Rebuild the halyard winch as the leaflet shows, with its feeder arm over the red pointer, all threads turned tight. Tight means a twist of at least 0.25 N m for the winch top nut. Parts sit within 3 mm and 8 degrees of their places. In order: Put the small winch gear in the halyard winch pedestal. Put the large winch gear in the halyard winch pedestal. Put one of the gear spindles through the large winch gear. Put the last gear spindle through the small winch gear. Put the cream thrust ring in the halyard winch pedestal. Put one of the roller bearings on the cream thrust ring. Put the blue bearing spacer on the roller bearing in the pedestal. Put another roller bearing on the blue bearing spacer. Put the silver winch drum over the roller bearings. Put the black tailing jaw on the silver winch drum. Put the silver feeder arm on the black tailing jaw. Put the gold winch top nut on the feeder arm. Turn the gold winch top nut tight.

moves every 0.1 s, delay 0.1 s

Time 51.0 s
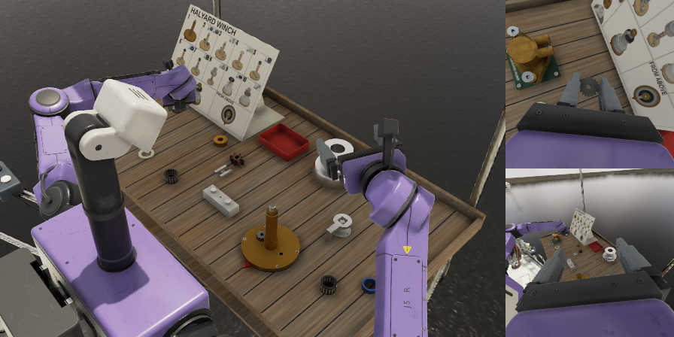C542 R544650438480520596596487523094e544690319 L447741589483578561597500526036e380695518

L536485442500496500500
L536487441500496500500
L536487441500496500500
L536487441500496500500
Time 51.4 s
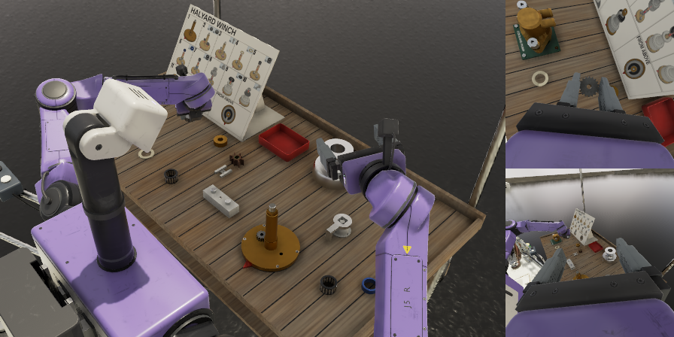C542 R544650438480520596596487523094e544690318 L460736567481577560595500531036e387688519

L537487441500496500500
L537488440499496500500
L536488440499496500500
L536488440499496500500
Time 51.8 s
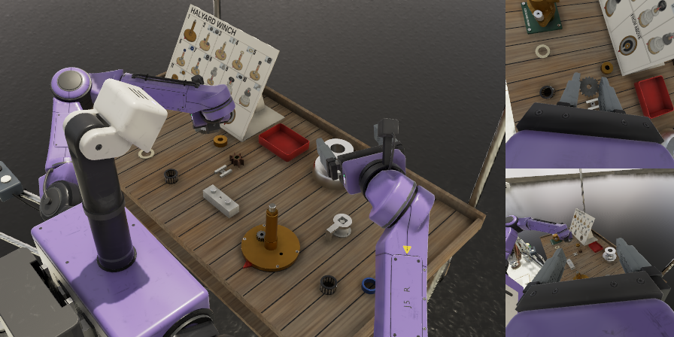C542 R544650438480520596596487523094e544689318 L473732547478578559594500535036e400680518

L536488440500496500500
L536488441500497500500
L537488441500497500500
L537488441499497500500
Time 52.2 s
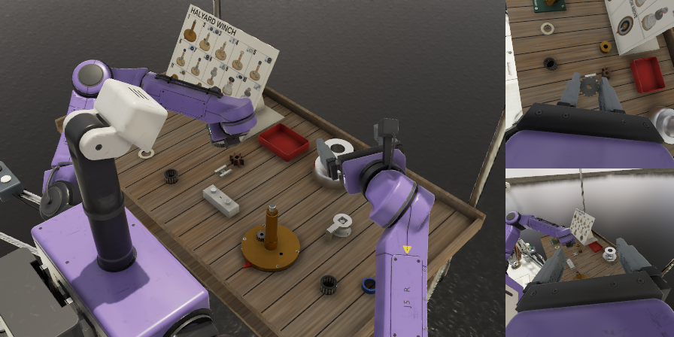C542 R544650438480520596596487523094e544689318 L483728530476577558592500539036e415673514

L537487441499496500500
L536488441500496500500
L536488440500496500500
L536488441500497500500
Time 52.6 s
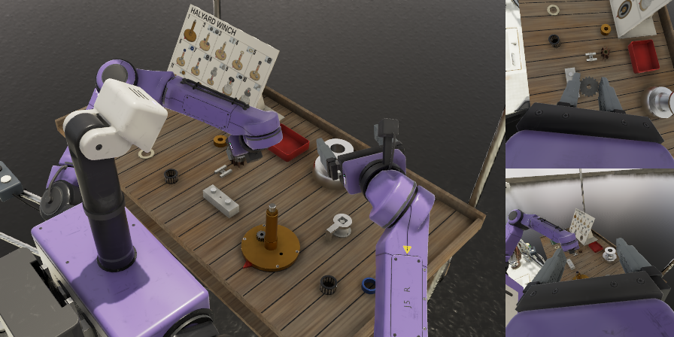C542 R544650438480520596596487523094e544689318 L497723508472577557590500543036e432669505

L536487441500497499500
L536488441500497499500
L536488441500496499500
L535489441499496500500
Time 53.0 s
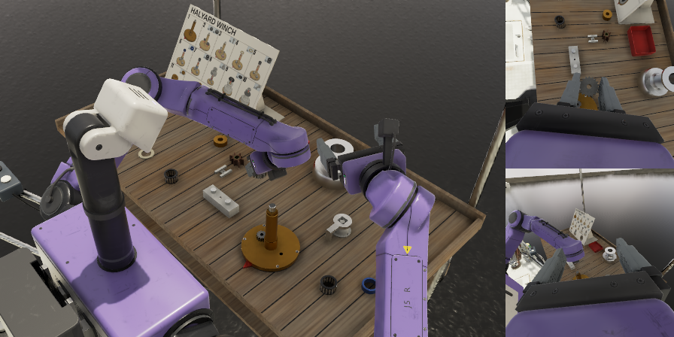C542 R544650438480520596596487523094e544689318 L510719489470577556588500547036e447666492

L535492442500496500500e538499444
L534502443500496500500e537507445
L532516446500496499500e537517450
L526534455500496499500
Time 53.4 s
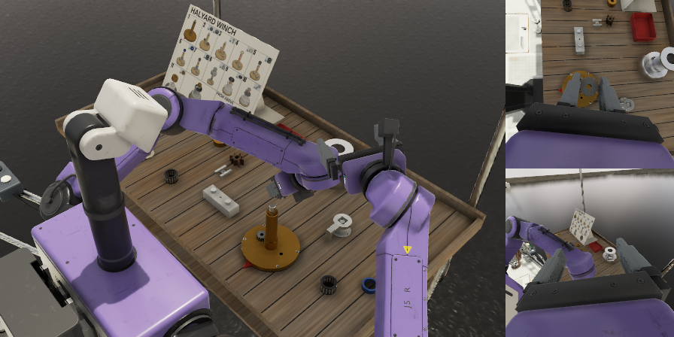C542 R544650437480520596596487523094e544689318 L520719472467577554586500551036e461668474

L520549466500496499500
L512561478500496500500
L507566486500496500500
L503567491500496500500
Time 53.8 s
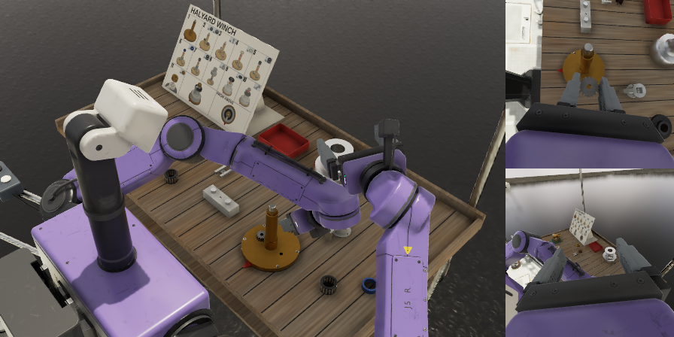C542 R544650438480520596596487523094e544689318 L525737462465577553583500555036e470681468

L501564495500497499500
L497553501
L494539506499499499500
L494522507
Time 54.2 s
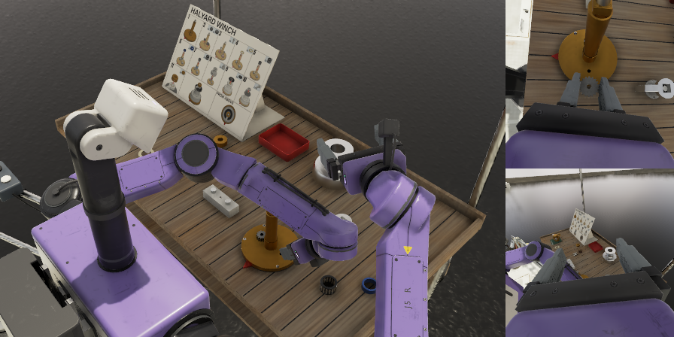C542 R544650437480520596596487523094e544690318 L525758462464578551582500558036e474693472

hold
L498502502
hold
hold
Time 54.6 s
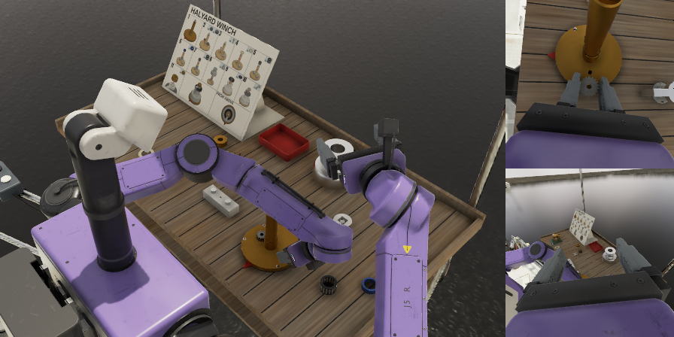C542 R544650438480520596596487523094e544690318 L524759462464578551582500558036e473694474

L500499500
hold
L499500501
L496501506
L491503512
L488505517
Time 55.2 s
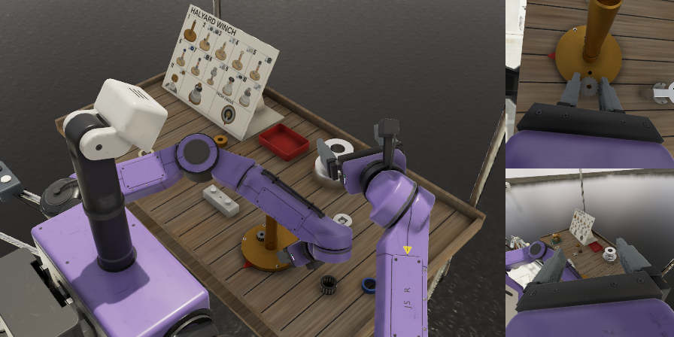C542 R544650437480520596596487523094e544690318 L524759463464578551582500558036e473694476

L487507518
L490508514
L494508508
L497506503
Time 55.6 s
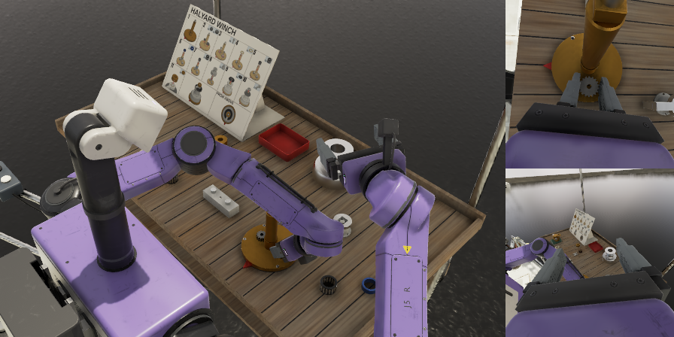C542 R544650438480520596596487523094e544690318 L519762469464578551582500558036e470695482

hold
L500501501
hold
hold
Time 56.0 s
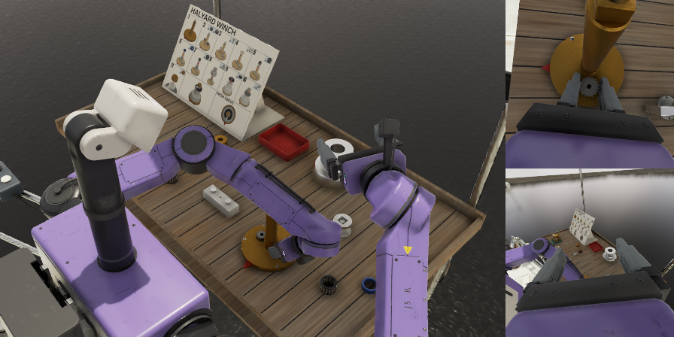C542 R544650438480520596596487523094e544690318 L519763469464578551582500558036e470695482

hold
L500500500500500500517
hold
hold
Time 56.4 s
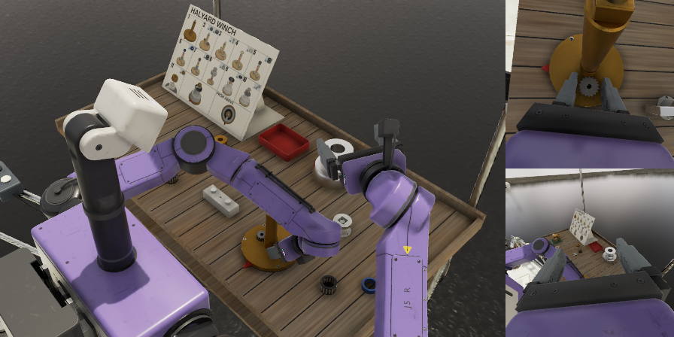C542 R544650438480520596596487523094e544690318 L519763469464578551581500558053e470695482

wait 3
L504491493
L508479488
L511463484
L510451486501501500500
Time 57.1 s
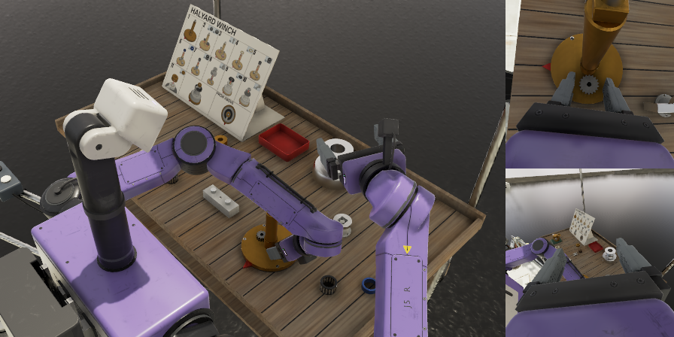C542 R544650438480520596596487523094e544690318 L522757466464578551582500558053e471692478

L504442496500502500500
L497437507500503500500
L492435517500503500500
L489434521500503500500
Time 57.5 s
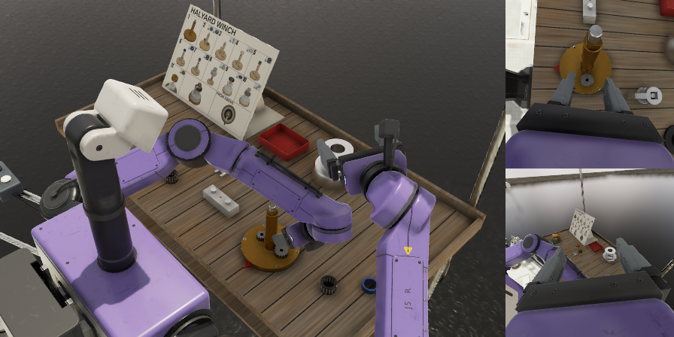C542 R544650437480520596596487523094e544690318 L522737467465578552583500555053e467679476

L488434521500503501500
L488433521500504501500
L488434520500504501500
L489433521501504500500
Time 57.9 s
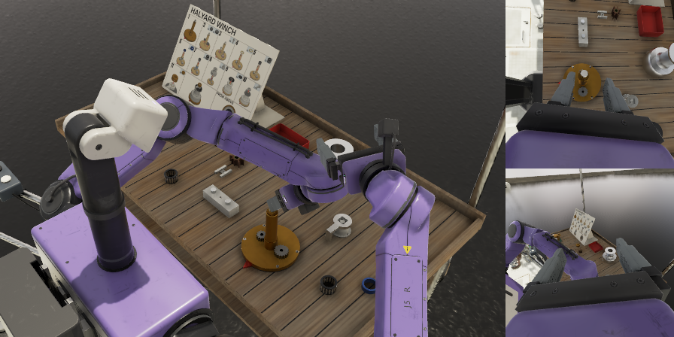C542 R544650438480520596596487523094e544690318 L518717473467578553585500552053e458665475

L488434522501503500500e471464481
L487435524501503500500e472467479
L485438528500503500500e472472483
L482442533500504500500
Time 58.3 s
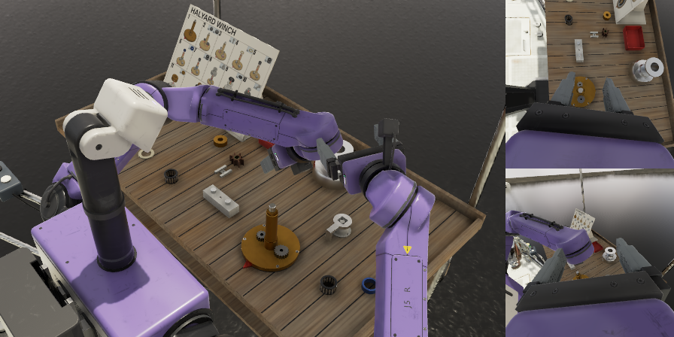C542 R544650438480520596596487523094e544689318 L514695481469578555587500549053e448654469

L478449541500504500500
L474457548500505500500
L470467554501504500500
L468477558501504500500
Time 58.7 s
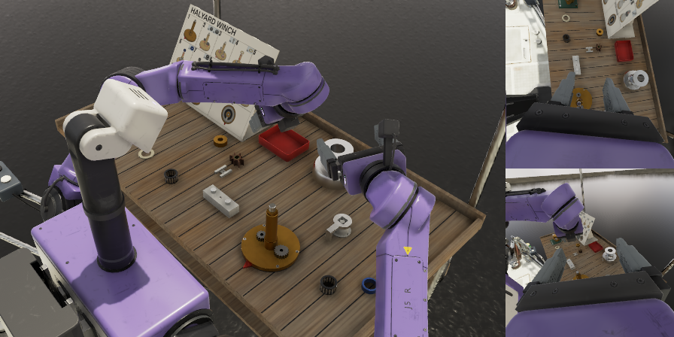C542 R544650437480520596596487523094e544690318 L507678494472578556590500544053e438648472

L467487559501504500500
L466495561500504500500
L466501561500504500500
L466506561500504501500
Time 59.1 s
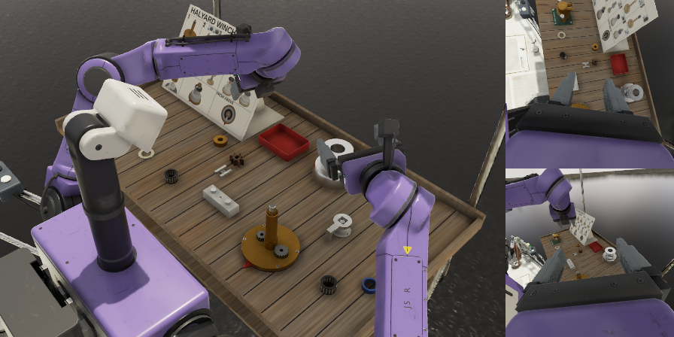C542 R544650437480520596596487523094e544690318 L495674514475578558592500540053e425647483

L466510561500504501500
L467514560
L468518559500503500500
L468522557501504500500
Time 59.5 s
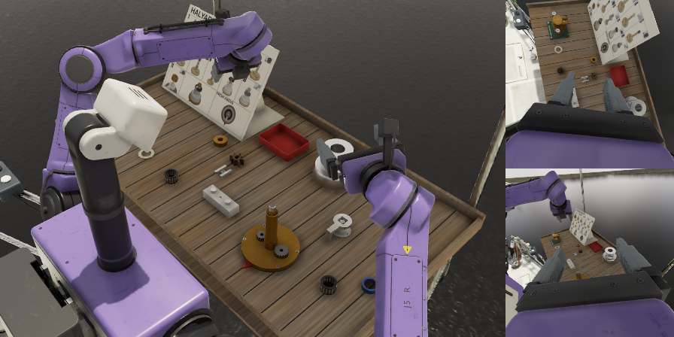C542 R544650438480520596596487523094e544690318 L484677535477578558593500536053e413651493

L469525555501504500500
L471527552500504500500
L476524543e477522523
R499501501500500500460 L482520532500502500500
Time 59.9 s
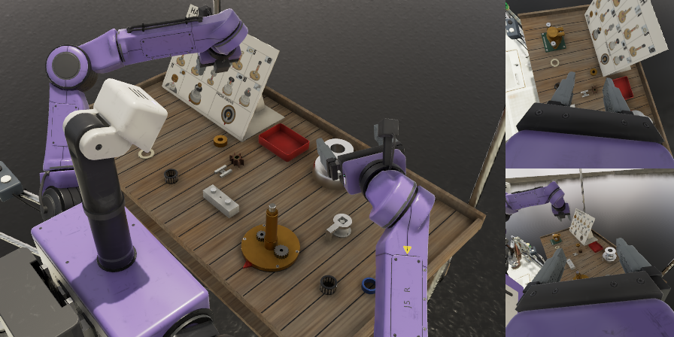C542 R544650438480520596596487523094e544690318 L473686553480578559595500532053e403658503

R494509507499499500460 L490512519
R488518514497499500460
R479531525495498499478 L499501502
R473540533493498499500
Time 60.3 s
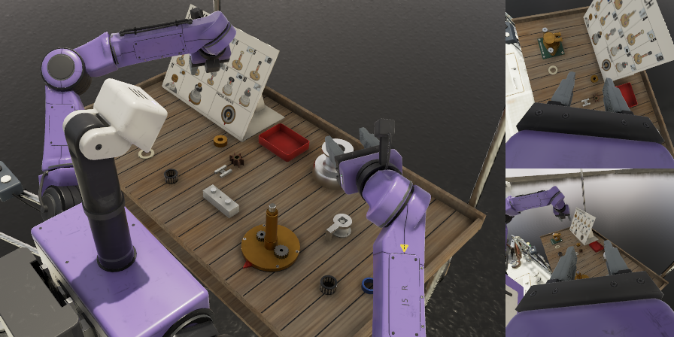C542 R541654440479522595596487524037e544689320 L470690560481578560595500530053e400661505

R468547538492497499500
R466549540491497499500
R466549540492497499500
R466550540492497499500
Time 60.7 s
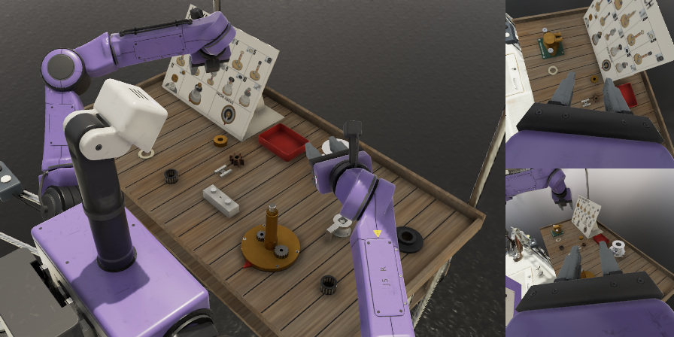C542 R531669453476531592595488528036e546683326 L470690560481578560595500531053e400661505

R466549540492497499500
R466550541492496499500
R466549541492496499500
R466550541492497499500
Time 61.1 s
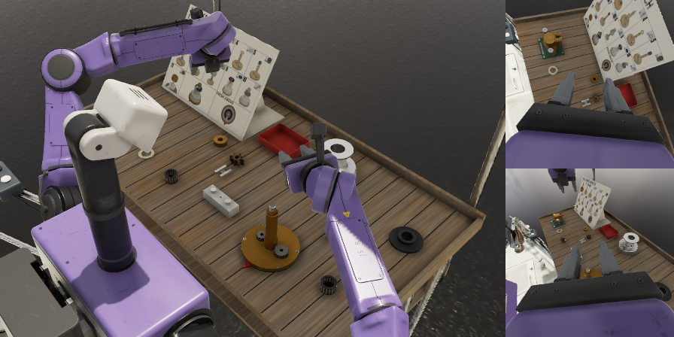C542 R519686467473540588594490533036e548675338 L470690560481578560595500531053e400661505

R466549540492497499500e495470552
R466550540491497499500
R466549540492497499500
R466549540492497499500
